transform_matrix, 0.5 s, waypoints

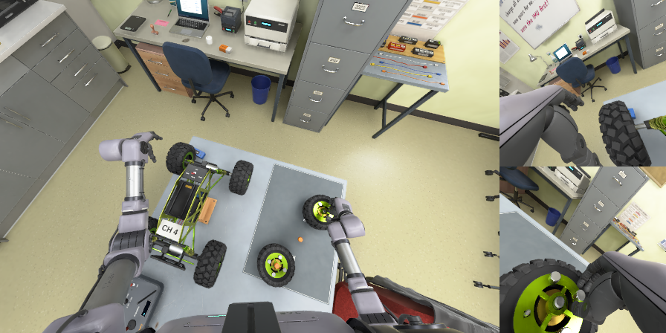R 318 -442 863, -1 -1 -100, 94 -34 0, 25, tips 15 27 124, 22 67 125, 5 68 125, -11 40 66, -27 38 59. L 592 424 1073, 0 0 -100, -100 0 0, 96, tips 15 12 123, 26 -105 124, 5 -106 125, -16 -106 122, -40 -102 103. Base. Camera 216 -2 1773, 36 -1 -93, -4 -100 0
right matrix: 0.337 0.942 -0.007 0.318 0.942 -0.337 -0.011 -0.442 -0.013 -0.003 -1.000 0.863; gripper: 0.025; thumb: 0.015 0.027 0.124; index: 0.022 0.067 0.125; middle: 0.005 0.068 0.125; ring: -0.011 0.040 0.066; little: -0.027 0.038 0.059
left matrix: 0.000 -1.000 -0.001 0.592 -1.000 0.000 -0.001 0.424 0.001 0.001 -1.000 1.073; gripper: 0.096; thumb: 0.015 0.012 0.123; index: 0.026 -0.105 0.124; middle: 0.005 -0.106 0.125; ring: -0.016 -0.106 0.122; little: -0.040 -0.102 0.103
base: 0.000 0.000 0.000

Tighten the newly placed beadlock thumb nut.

right matrix: -0.447 0.894 -0.010 0.318 0.894 0.447 -0.005 -0.444 0.000 -0.012 -1.000 0.863; gripper: 0.026; thumb: 0.015 0.026 0.124; index: 0.023 0.067 0.125; middle: 0.005 0.067 0.125; little: -0.027 0.037 0.059
left matrix: 0.000 -1.000 0.000 0.593 -1.000 0.000 -0.001 0.424 0.001 0.000 -1.000 1.072
